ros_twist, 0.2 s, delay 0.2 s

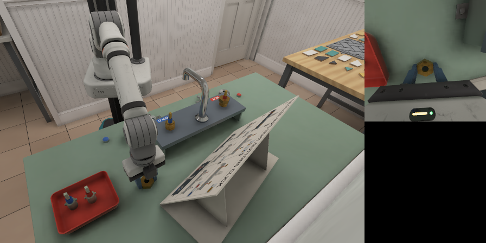R 744 174 833, 0 0 -100, -42 91 0, 41. Camera 1096 201 1414, -72 15 -68, 16 99 5

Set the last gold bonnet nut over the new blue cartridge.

twist: {linear: {x: -0.002, y: 0.000, z: -0.003}, angular: {x: 0.00, y: 0.00, z: 0.00}}
gripper: {position: 0.029}
